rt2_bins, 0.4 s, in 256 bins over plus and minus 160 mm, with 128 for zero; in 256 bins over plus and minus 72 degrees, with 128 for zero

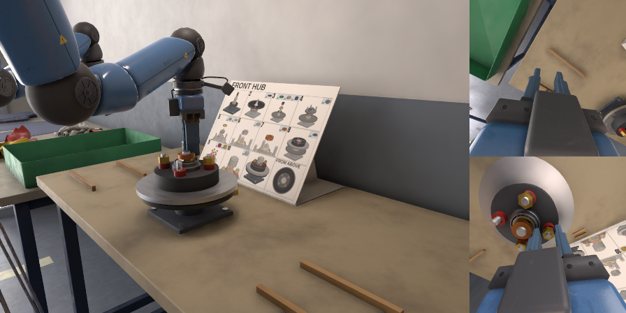R 482 -53 141, -1 0 -100, 40 92 0, 30. L 459 396 186, 14 7 -99, 42 -91 0, 30. Base. Camera 32 -735 341, 62 74 -26, 76 -65 -2

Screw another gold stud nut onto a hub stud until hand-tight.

0 128 128 128 128 128 128 255 128 128 128 128 128 128 173 128 128 128
